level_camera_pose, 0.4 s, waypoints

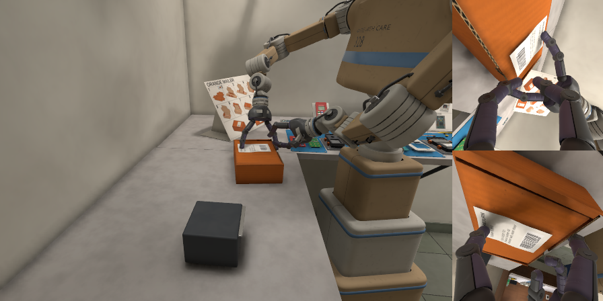R 121 341 876, -3 91 -42, 94 17 30, 125, tips 0 -71 146, 0 71 146. L 166 303 852, -64 44 63, -57 -82 -1, 16, tips 0 16 146, 0 -16 146. Base. Camera 412, 0 38 93, 100 1 0
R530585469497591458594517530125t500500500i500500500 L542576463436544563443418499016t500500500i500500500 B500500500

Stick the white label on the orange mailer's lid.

R531587469500591459594513531110t500512503 L547576463436544563443418499016t500499500
